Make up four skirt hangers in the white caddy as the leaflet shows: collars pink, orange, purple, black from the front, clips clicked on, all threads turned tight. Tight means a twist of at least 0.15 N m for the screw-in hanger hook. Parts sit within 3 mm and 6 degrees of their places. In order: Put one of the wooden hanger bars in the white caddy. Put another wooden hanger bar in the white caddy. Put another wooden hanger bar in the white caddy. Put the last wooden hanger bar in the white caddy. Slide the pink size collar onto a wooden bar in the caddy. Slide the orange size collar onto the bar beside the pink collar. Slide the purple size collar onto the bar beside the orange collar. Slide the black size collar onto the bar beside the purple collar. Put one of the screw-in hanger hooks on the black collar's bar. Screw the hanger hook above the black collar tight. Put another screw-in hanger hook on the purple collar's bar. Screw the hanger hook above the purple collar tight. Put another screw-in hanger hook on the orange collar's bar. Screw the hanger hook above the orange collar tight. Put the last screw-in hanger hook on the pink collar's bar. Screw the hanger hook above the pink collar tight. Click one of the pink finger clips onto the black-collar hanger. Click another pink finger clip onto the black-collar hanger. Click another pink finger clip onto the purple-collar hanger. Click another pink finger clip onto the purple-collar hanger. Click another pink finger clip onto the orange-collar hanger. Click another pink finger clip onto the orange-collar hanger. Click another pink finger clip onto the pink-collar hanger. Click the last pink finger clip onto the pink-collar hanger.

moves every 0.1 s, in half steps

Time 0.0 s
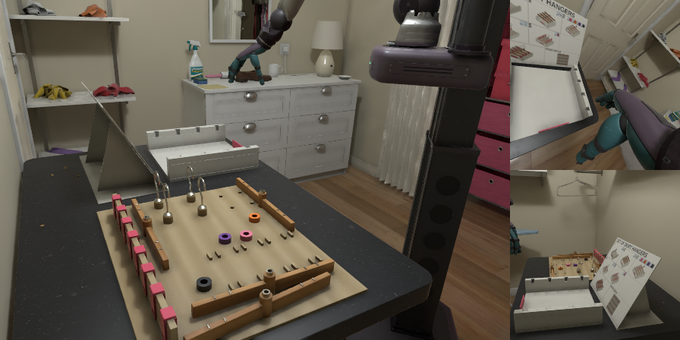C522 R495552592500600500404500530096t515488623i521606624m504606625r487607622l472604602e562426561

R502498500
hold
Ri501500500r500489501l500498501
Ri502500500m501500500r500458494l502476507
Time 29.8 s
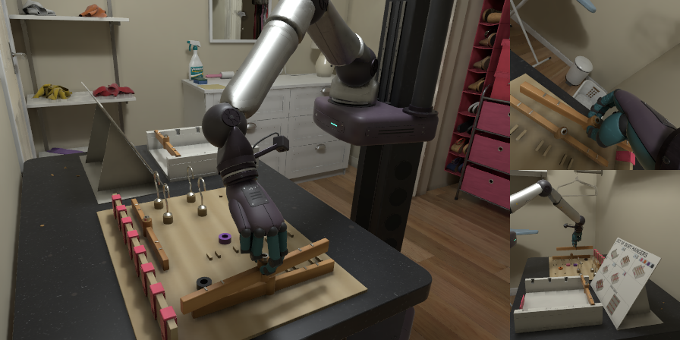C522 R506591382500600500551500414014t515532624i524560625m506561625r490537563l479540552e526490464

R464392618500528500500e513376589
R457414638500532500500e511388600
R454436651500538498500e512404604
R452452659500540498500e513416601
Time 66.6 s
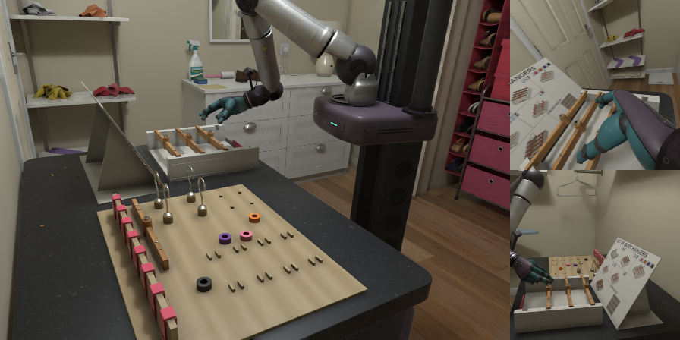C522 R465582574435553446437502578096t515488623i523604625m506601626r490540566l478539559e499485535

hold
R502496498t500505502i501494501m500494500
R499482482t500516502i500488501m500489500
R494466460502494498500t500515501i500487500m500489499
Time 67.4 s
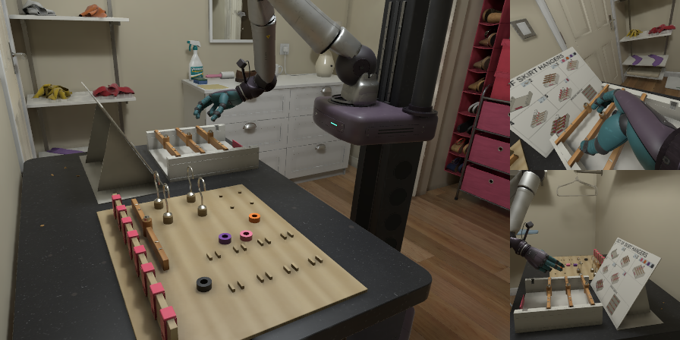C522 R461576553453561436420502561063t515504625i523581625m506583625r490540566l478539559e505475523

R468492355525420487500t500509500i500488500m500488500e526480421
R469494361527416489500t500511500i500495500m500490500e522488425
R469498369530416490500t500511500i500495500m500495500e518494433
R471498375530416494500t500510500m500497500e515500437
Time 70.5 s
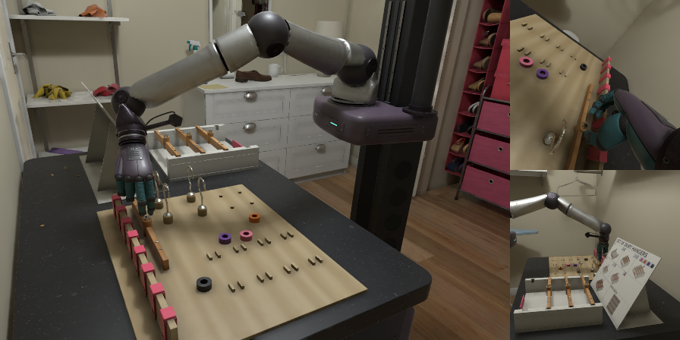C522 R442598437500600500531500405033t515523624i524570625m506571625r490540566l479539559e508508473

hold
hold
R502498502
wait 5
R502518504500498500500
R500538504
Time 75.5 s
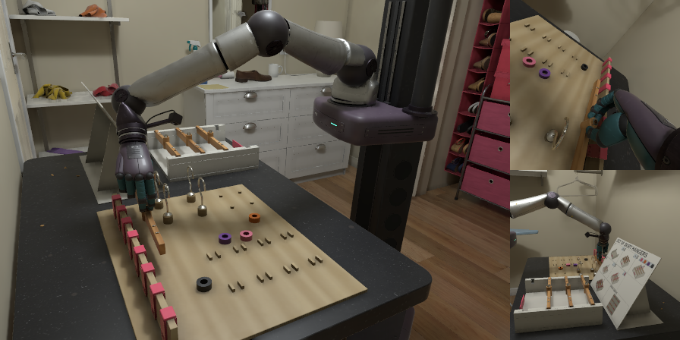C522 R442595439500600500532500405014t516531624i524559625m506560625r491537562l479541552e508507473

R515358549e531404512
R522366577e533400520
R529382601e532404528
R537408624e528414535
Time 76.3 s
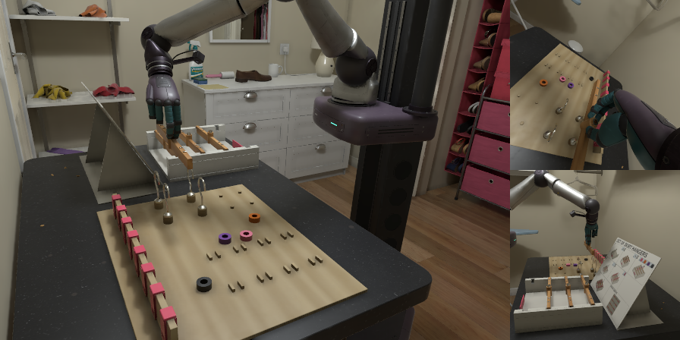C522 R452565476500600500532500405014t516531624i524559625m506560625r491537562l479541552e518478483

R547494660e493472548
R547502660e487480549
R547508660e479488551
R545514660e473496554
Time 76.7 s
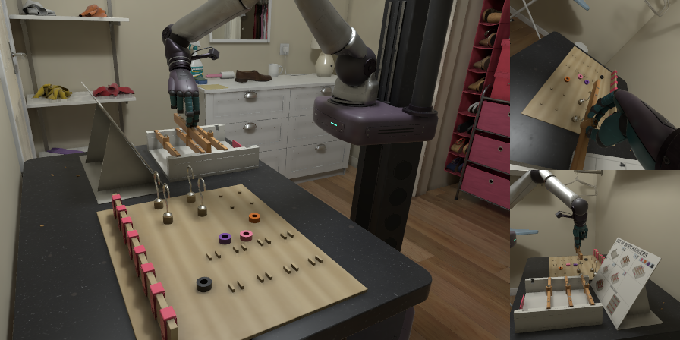C522 R460566502499600499532500405014t516531624i524559625m506560625r491537562l479541552e516473491

R546516658e469502558
R546518658e465508562
R546520656e461514566
R544522656e462514578
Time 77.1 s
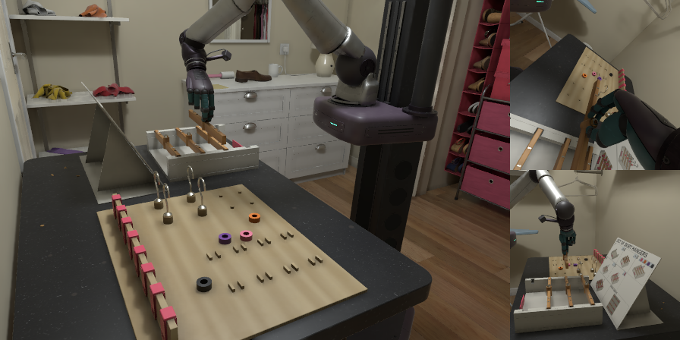C522 R467569529499600499532500405014t516531624i524559625m506560625r491537562l479541552e511474501

R546526656500500500500e467506600
R546528654e476498619
R546528654e485496633
R546530652e494500641
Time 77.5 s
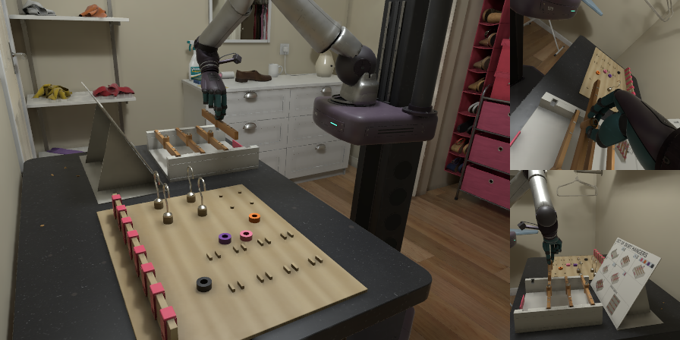C522 R474574555499600499532499405014t516531624i524559625m506560625r491537562l479541552e506474520

R544534650e504504648
R541540638e514510647
R537544622e519514637
R527548587e518518607
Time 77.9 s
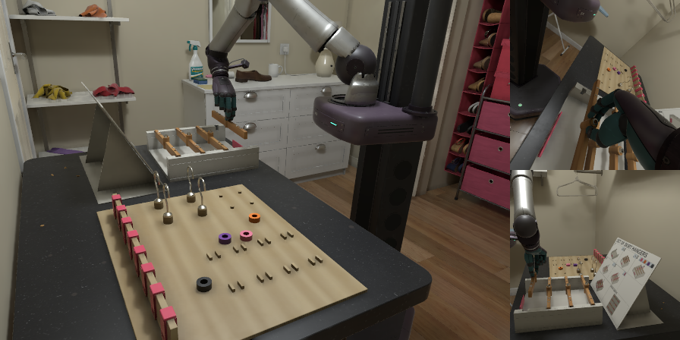C522 R480581578499600499532499405014t516531624i524559625m506560625r491537562l479541552e507475544

R517546551e512520577
R507534522e506514542
hold
hold
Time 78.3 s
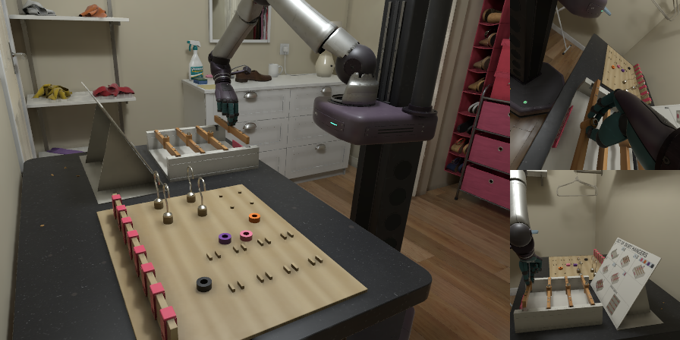C522 R481587582499600499532499405014t516531624i524559625m506560625r491537562l479541552e509478554

hold
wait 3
R504500496
hold
hold
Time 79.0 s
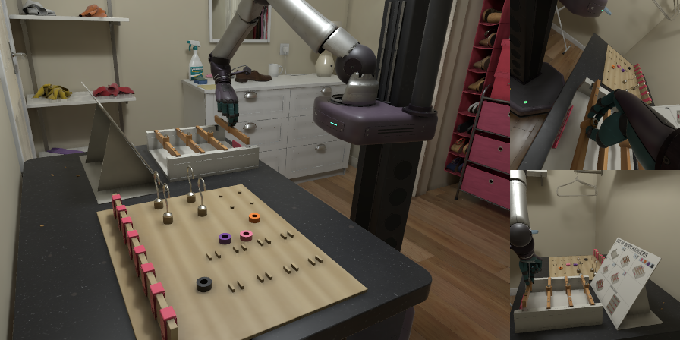C522 R482587582499600499532500405014t516531624i524559625m506560625r491537562l479541552e509478554

R502498498
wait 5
R504502500498500502500
R506508500494500502500e507504520
R506514500e509506528
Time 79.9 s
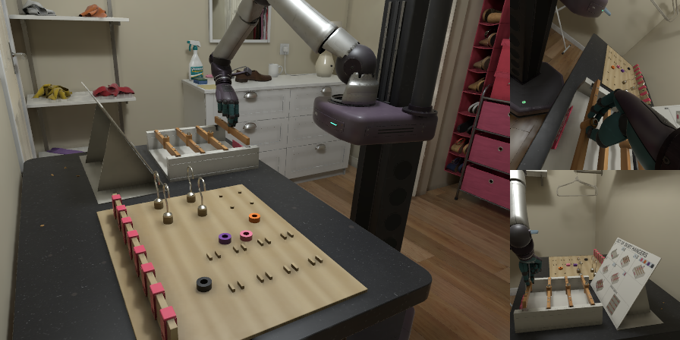C522 R482588582499600497532498405014t516531624i524559625m506560625r491537562l479541552e509478555

R504514500e509506526
R502512500e507504522
R502510498e507502518
R502508498e509498516
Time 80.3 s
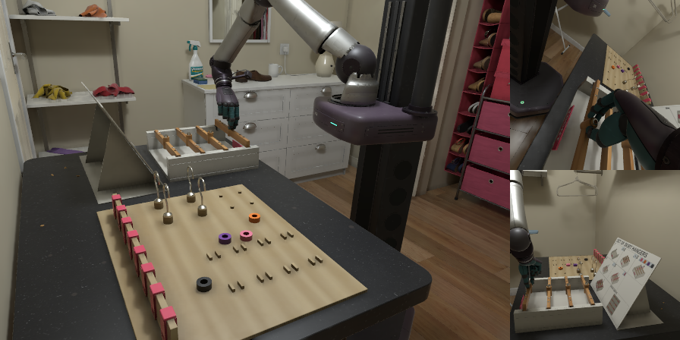C522 R482590582499600497532497405014t516531624i524559625m506560625r491537562l479541552e510479559

R504506496e509498514
R504502494
R506502494
R504504496
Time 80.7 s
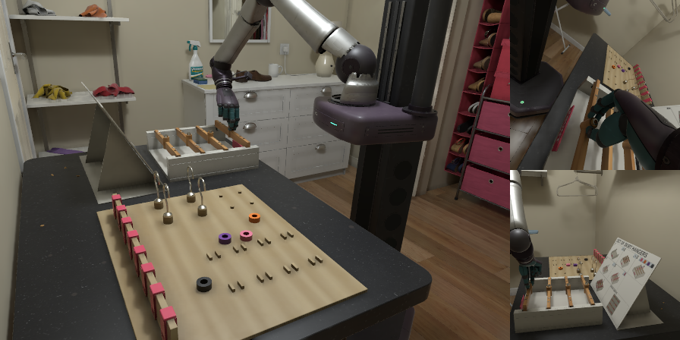C522 R482591581498600497532498405014t516531624i524559625m506560625r491537562l479541552e511479561

R502508498
R502510500
R502514502
R502514500
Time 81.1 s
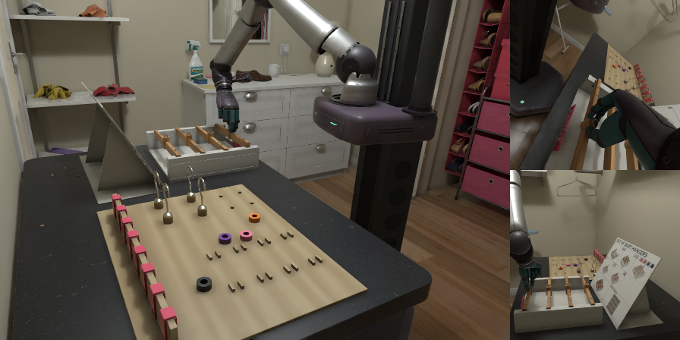C522 R482593582498600497532497405014t516531624i524558625m506560625r491537562l479541552e511480562

R502512500
R500508498
hold
hold
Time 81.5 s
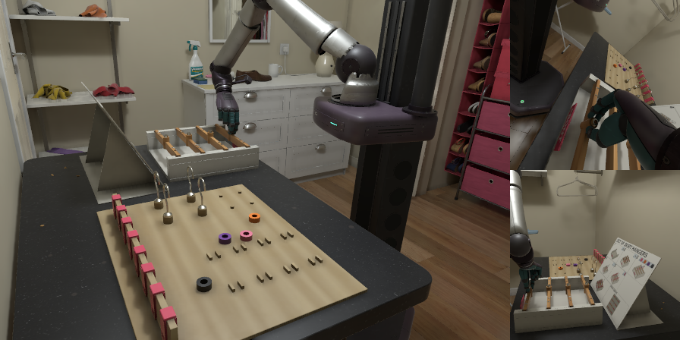C522 R482595581498600497532497405014t516531624i524558625m506560625r491537562l479541552e510481562

R502498500
hold
hold
Rt500506499i500498500m500497499r500499501
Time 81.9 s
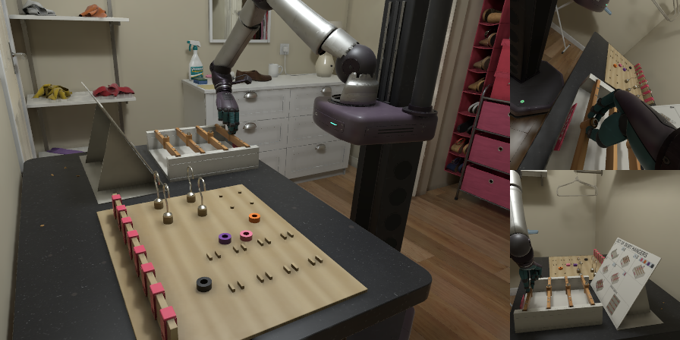C522 R482595582498600497532497405014t516531624i524559625m506560625r491537562l479541552e510481562

Rt500499500i500499500m500499500r500500501
Rt500498500i500502500m500502500r500501500
R502500498t500496500i500504500m500504500r500501499
Rt500490500i501513500m500513500r500501501l500499502
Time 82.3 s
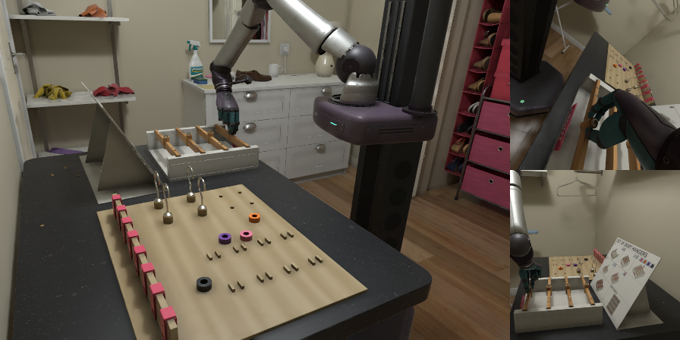C522 R482595582498600497532497405020t515527624i524562626m506563626r491537562l479541552e510481562

Rt500488500i500515500m500514500r500502502l500499504
Rt500492500i499511500m500509500r499502503l500499503
Rt499495500
Rt500499500l500500502
Rr500501501
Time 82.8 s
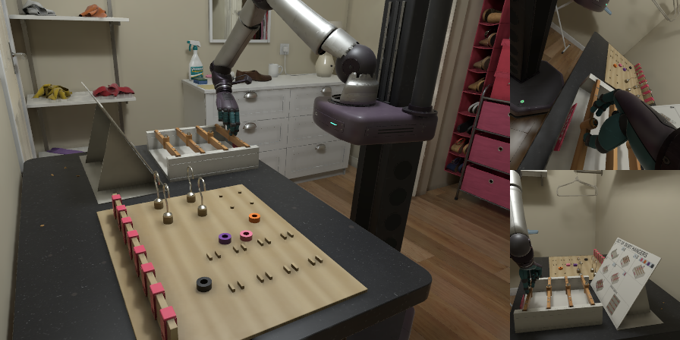C522 R482595581498600497532497405042t515518624i523575626m506575626r490539565l478539556e510481562

R502484500t500501500
R502456500l500500502
R491430486500502502500
R474414463500508502500
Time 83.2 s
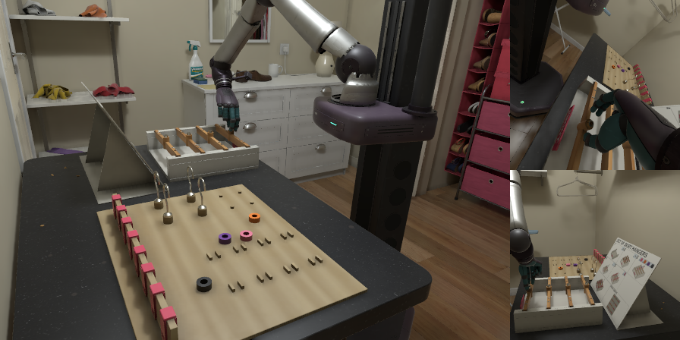C522 R482589581498600497532498405041t515518624i523575626m506575626r490540566l478539558e512478561

R452418430500522500500l501500501
R434432397502540500500e517448435
R427452372504556500500e518446421
R430466354508570500500
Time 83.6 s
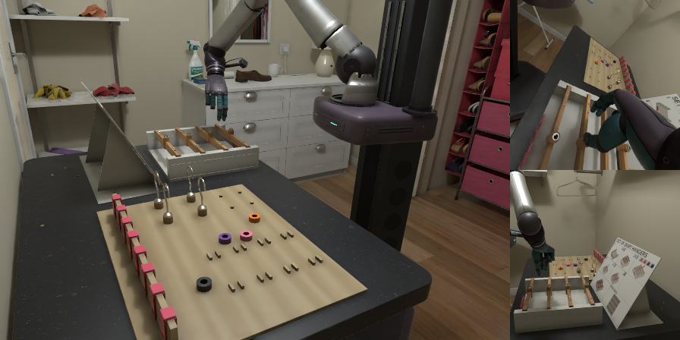C522 R472577567498600499514499401041t515519624i523575626m506575626r490540566l479539559e516469551

R440478345512578499500
R450486342514586497500
R461494342516590495500
R472498345516592493500
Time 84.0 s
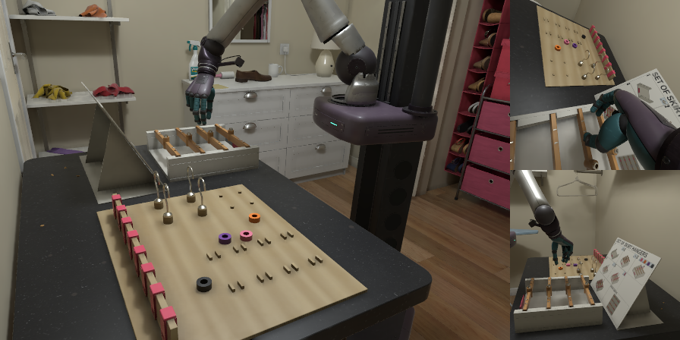C522 R462575541501600507467507406041t515519624i523575626m506575626r490540566l479539559e522459535

R480502351516592491500
R488504354512592491500e542476390
R497506362510590493500
R503508372506586496500
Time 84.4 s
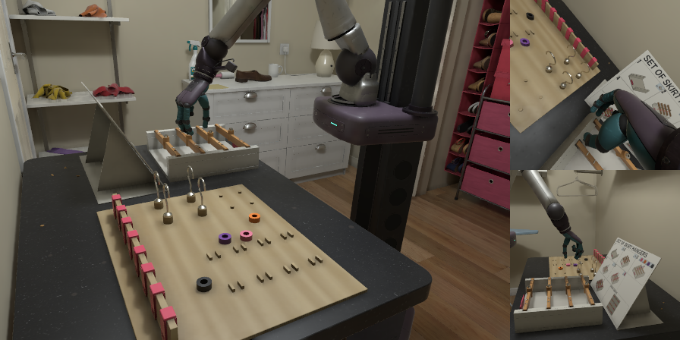C522 R460576516512599511424517437041t515519624i523575626m506575626r490540566l479539559e529454517

R510508379504582498500
R514510387500580500500
R518510391498576502500
R525512397498572506500e568536348
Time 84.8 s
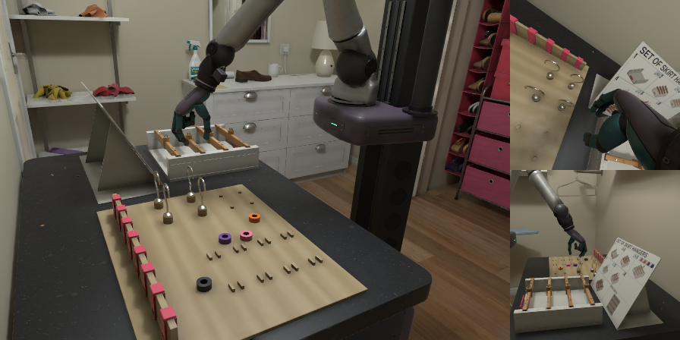C522 R462577496518598505404519478041t515519624i523575626m506575626r490540566l479539559e537455496

R529512400498570508500e587554335
R535512398501570512500e609576326
R540514396503572514500e636610316
R548516389503574516500e661648319
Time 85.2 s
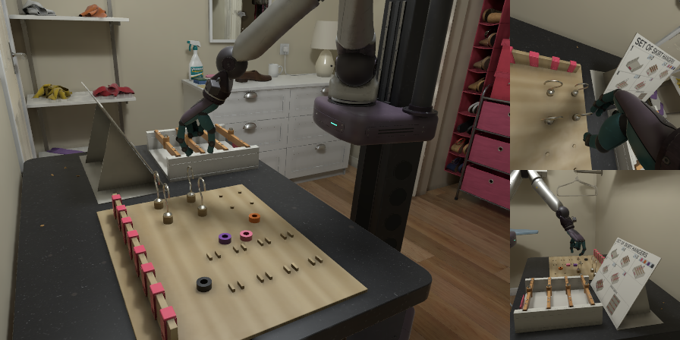C522 R467580479514599499403514518041t515519624i523575626m506575626r490540566l479539559e553467468

R556518385505576516500
R567524376505578516500
R579530372507580514500
R591542375507580510500
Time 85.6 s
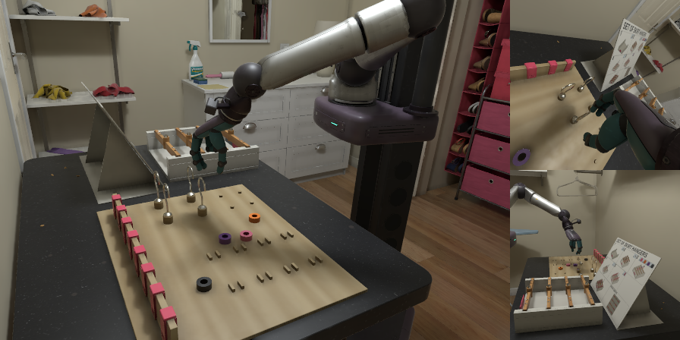C522 R478584458504600498420505559041t515519624i523575626m506575626r490540566l479539559e581497445

R598554383506576508500
R597570399504566504500e545608486
R588582419502552502500e524586491
R565586446500534498500e508566494
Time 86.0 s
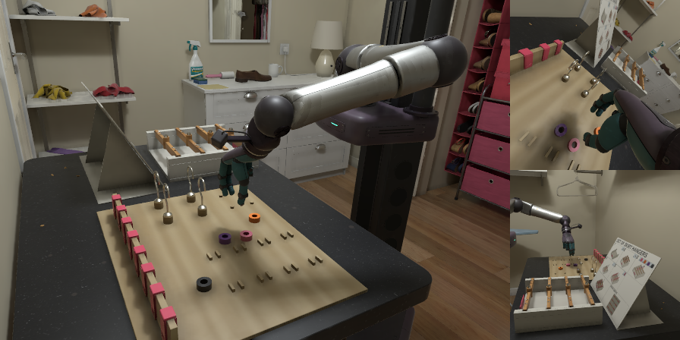C522 R493594440499600501449499586041t515519624i523575626m506575626r490540566l479539559e592518441

R542578470
R521552489
hold
hold
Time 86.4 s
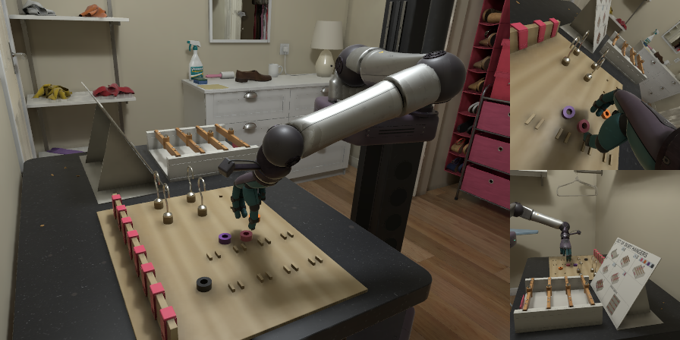C522 R499605436500600500455499589041t515519624i523575626m506575626r490540566l479539559e593524441

hold
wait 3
R500498504
hold
hold
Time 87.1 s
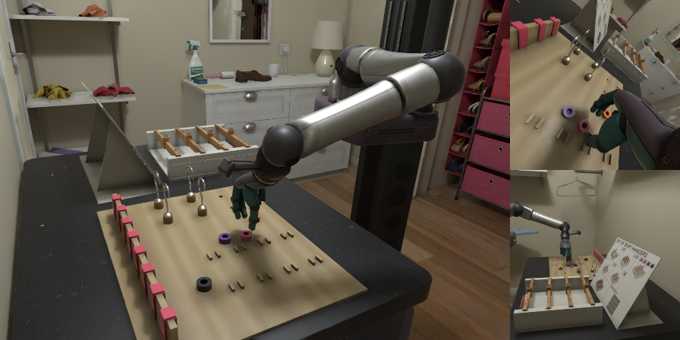C522 R499605436500600500455500589041t515519624i523575626m506575626r490540566l479539559e592524441

hold
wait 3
R500518502
R502538502
R502552502500500502500
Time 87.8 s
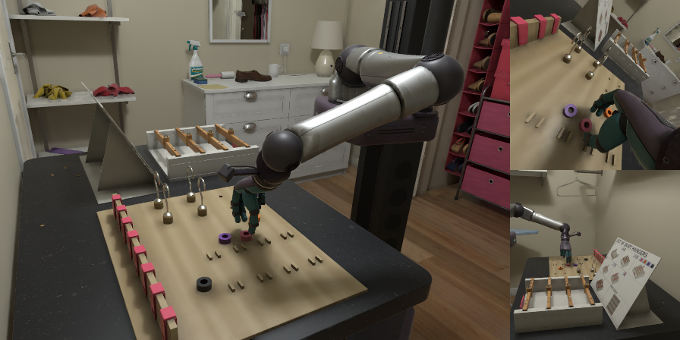C522 R499609436500600500455500589041t515519624i523575626m506575626r490540566l479539559e592525440

R502550502
R500534502
hold
hold
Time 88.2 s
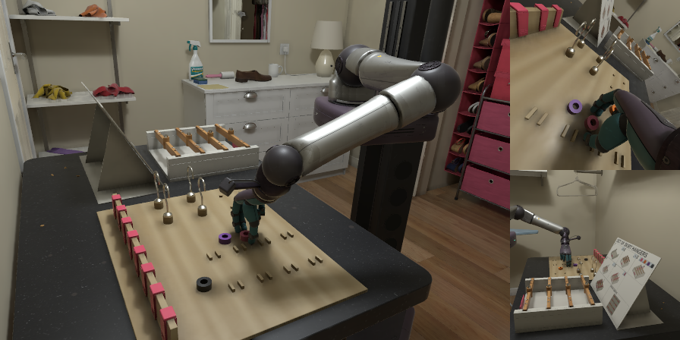C522 R499614436499600500455499589041t515519624i523575626m506575626r490540566l479539559e591529440

hold
Rt500505500i500494500m500494500
hold
Ri500494499m500494499
Rt500504500i500494499m500494499
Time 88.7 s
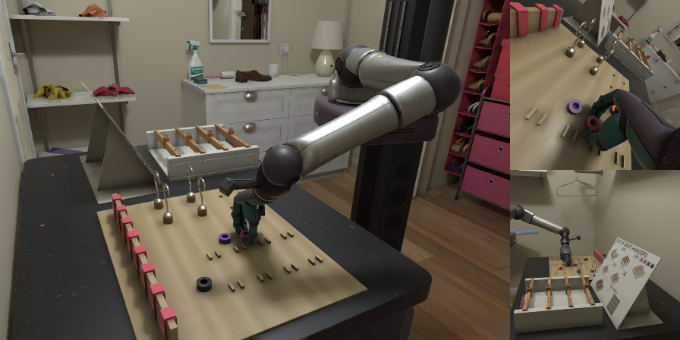C522 R499614436499600500455500589030t515523624i523568625m506568625r490540566l479539559e591529440

Ri500495500m500495500
Rt500504500m500496500
Rt500504500i500496500m500495500
Rt500499500i500495500m500499500
Rt500503499i500499499m500499499
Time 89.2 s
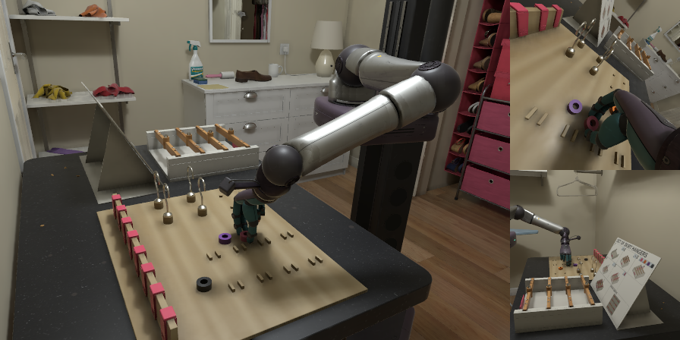C522 R499614436499600500455500589024t515525625i524563626m506564626r490540566l479539559e591529440

Rt500511498i500497499m500496498r500500498l500500499
Rt501518495i499495498m500493497r500500497l500500497
Rt501516496
Ri499492498m500492497r500500497l501500498
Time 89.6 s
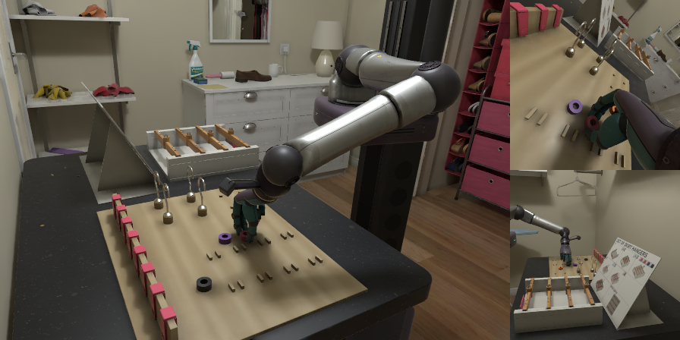C522 R499614436499600500455500589021t515528624i524564625m506564625r490540563l479540557e591529440

Rr500500497l501501498
Rt501515496l501501498
Rr500500497l500500498
Rt502516496m499491497l500500498
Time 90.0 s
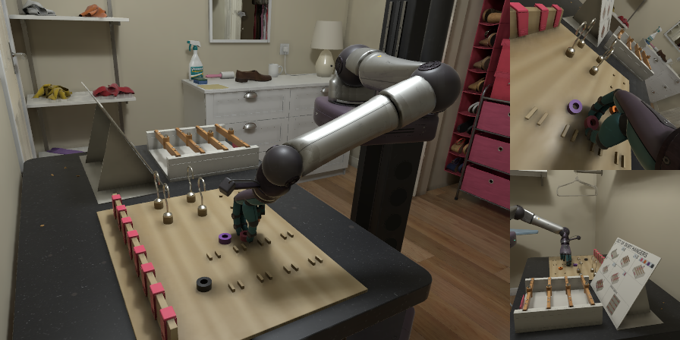C522 R499614436499600500455500589021t515527624i524563625m507564625r490540560l479540554e591529440

Ri498492498r500501497l500500498
Rl500501498
R500490504
R500476504i499491497r500501499l500501499
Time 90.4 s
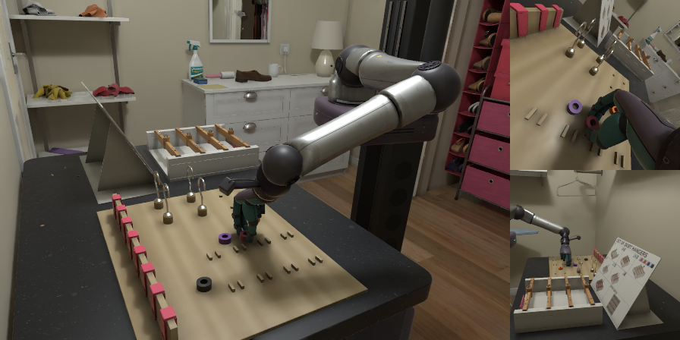C522 R499614436499600500455500589021t516527624i524563626m506563625r490541558l479541552e591529440

R489460521e506482502
R473448548500496500500e498474500
R454444585498490498500t501517495r499501499e490458501
R442446615494484496500e474444499
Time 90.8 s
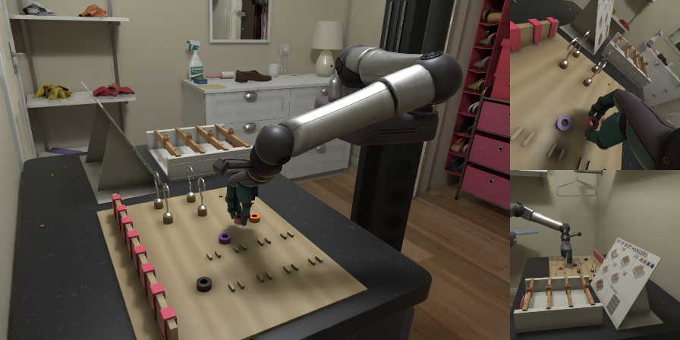C522 R494605444500600499452501588021t516527624i524563625m506563625r490542557l478542551e591524440

R437450640490478495500
R440454651483472491500
R444458659477468485500
R451460663471464478500e343328554
